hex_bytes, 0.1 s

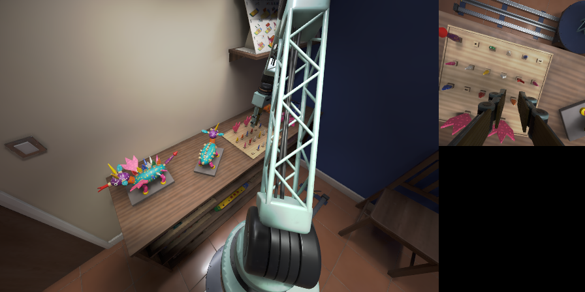R 261 642 898, -10 99 -1, -68 -8 -73, 28. Camera 833, 0 70 71, 100 0 0

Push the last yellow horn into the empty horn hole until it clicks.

85370688B829830845D6A
